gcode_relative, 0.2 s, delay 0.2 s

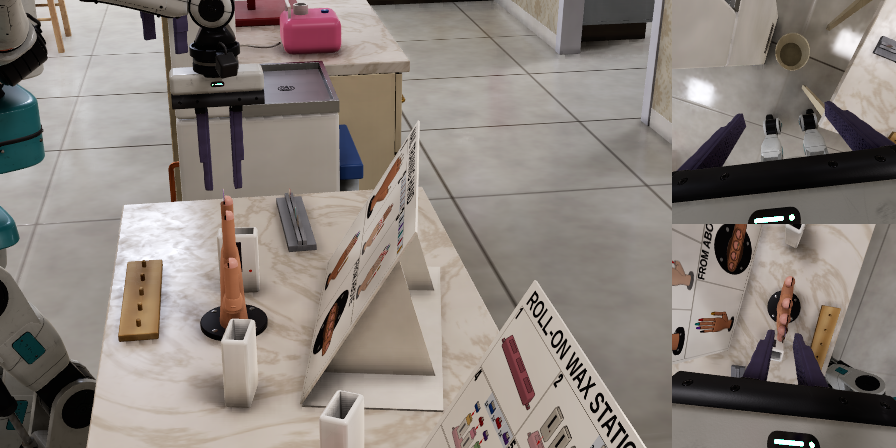R 205 -637 235, 0 0 -100, -89 46 0, 30. L 441 -4 276, 0 0 -100, 0 -100 0, 128. Base. Camera -471 -1866 802, 53 74 -42, 81 -59 -1

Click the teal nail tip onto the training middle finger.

T1 G91 G1 X35.0 Y29.4 Z-10.1 A-0.1 B0.0 C18.7 S30.4
